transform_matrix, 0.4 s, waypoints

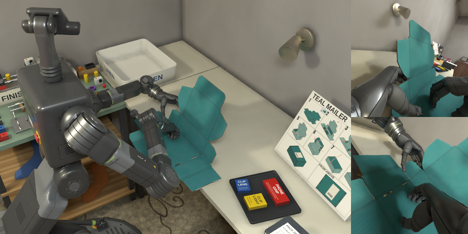R 423 47 767, 2 1 -100, 92 38 3, 51, tips 15 14 124, 21 80 126, 4 80 125, -12 82 122, -27 84 109. L 522 134 808, -28 -81 -52, -88 43 -20, 80, tips 15 1 124, 21 -95 126, 4 -94 125, -12 -95 122, -28 -95 107. Base. Camera -191 -1135 1894, 39 69 -60, 86 -51 -2
right matrix: -0.383 0.923 0.023 0.423 0.924 0.383 0.015 0.047 0.005 0.027 -1.000 0.767; gripper: 0.051; thumb: 0.015 0.014 0.124; index: 0.021 0.080 0.126; middle: 0.004 0.080 0.125; ring: -0.012 0.082 0.122; little: -0.027 0.084 0.109
left matrix: -0.388 -0.878 -0.278 0.522 -0.395 0.432 -0.811 0.134 0.832 -0.205 -0.515 0.808; gripper: 0.080; thumb: 0.015 0.001 0.124; index: 0.021 -0.095 0.126; middle: 0.004 -0.094 0.125; ring: -0.012 -0.095 0.122; little: -0.028 -0.095 0.107
base: 0.000 0.000 0.000

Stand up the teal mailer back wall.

right matrix: -0.386 0.923 0.011 0.421 0.923 0.386 0.005 0.046 0.000 0.012 -1.000 0.755; gripper: 0.059; thumb: 0.015 0.011 0.125; index: 0.022 0.084 0.125; middle: 0.004 0.086 0.126; little: -0.028 0.084 0.109
left matrix: -0.657 -0.716 -0.236 0.509 -0.387 0.589 -0.709 0.135 0.646 -0.375 -0.665 0.796; gripper: 0.077; index: 0.022 -0.089 0.126
base: 0.000 0.000 0.001
